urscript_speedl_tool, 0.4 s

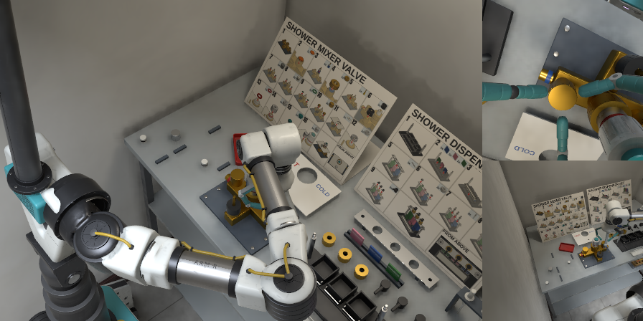R 139 1350 884, 0 100 1, -55 -1 84, 43, tips 0 -27 168, 25 14 167, -25 14 168. Camera 1417, 3 79 62, 100 -4 0

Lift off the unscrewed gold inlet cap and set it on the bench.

speedl(in_tool([0.000, 0.001, 0.035, 0.00, 0.00, 0.54]), a=5)
rq_move(186)
set_thumb([0.000, 0.000, 0.000])
set_index([0.000, 0.000, 0.000])
set_middle([0.000, 0.000, 0.000])
